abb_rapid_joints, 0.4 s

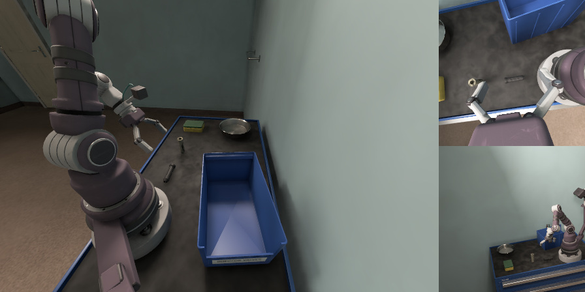R joints -37 26 58 128 72 48 -94, 131 104 148, 39 -44 -81, -67 -74 8, 92. Camera 54 -273 399, 49 61 -62, 78 -62 0
MoveAbsJ [-37.4,25.5,58.2,127.6,72.2,48.0,-94.2], vmax, fine, tool0;
g_MoveTo 92.0;

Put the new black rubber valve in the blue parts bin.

MoveAbsJ [-58.4,49.2,43.5,124.3,70.7,33.4,-69.9], vmax, fine, tool0;
